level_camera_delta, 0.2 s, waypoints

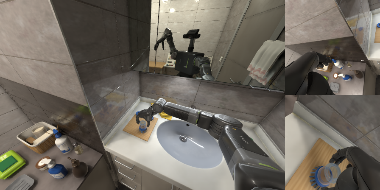R 7 542 486, 1 100 0, -89 1 47, 58, tips 15 10 124, 24 83 125, 7 83 125, -10 40 66, -22 39 59. L -321 135 99, 0 100 0, 32 0 -95, 96, tips 15 12 123, 21 -106 124, 4 -106 125, -13 -107 122, -28 -104 102. Base. Head -18 31. Camera 615, 0 52 85, 100 0 0

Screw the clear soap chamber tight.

R499500500499453501501t500500500i500500500m500500500l500500499 L500500500 B500500500 E501500
